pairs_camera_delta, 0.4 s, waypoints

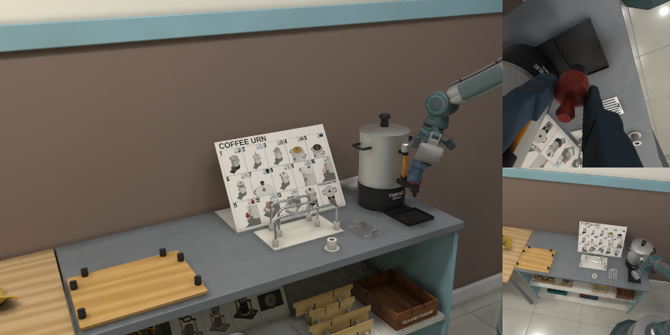R 515 34 1597, -21 90 39, -26 33 -91, 37. Base. Camera 1550, -4 -94 -33

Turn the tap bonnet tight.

position x=-10 y=-4 z=+10 rotation rx=+1.8 ry=+41.2 rz=+14.6 grip=-10 | base forward=+0 left=-1 turn_left=+0.0
